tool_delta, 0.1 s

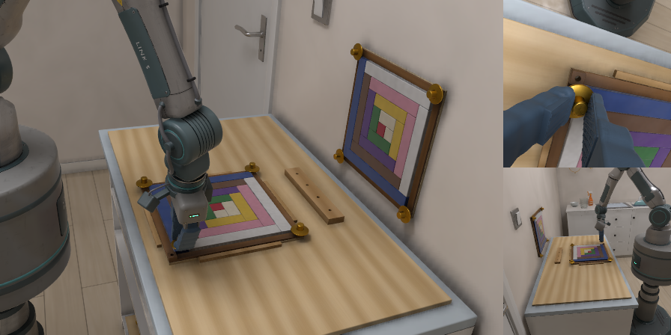R -95 579 764, -9 97 24, -35 -26 90, 14. Base. Camera 1446, 3 49 87, 100 -6 0

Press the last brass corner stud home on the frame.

R502499501500501500495 B500500500
